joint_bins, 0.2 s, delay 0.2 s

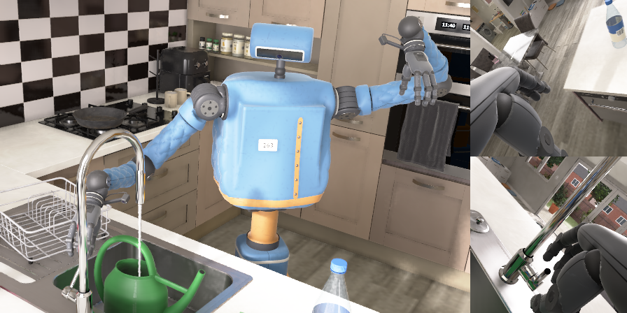R joints -9 38 36 93 49 -47 -12, 431 -645 136, 36 -11 -93, 89 -27 37, 35, tips 17 15 124, 27 82 125, 6 52 114, -15 78 121. L joints 131 69 -71 118 101 -108 51, 337 323 565, 0 0 -100, -100 0 0, 96, tips 17 13 122, 29 -106 123, 6 -107 125, -18 -107 121. Torso joints 528. Camera 1851 -603 935, -91 23 -34, 22 97 7

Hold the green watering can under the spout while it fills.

116 120 143 154 129 111 146 112 128 128 128 128 128 128 128 139 133 128 128 128 128 128 128 128 128 128 128 255 128 128 128 128 128 128 128 128 128 128 128 128 128
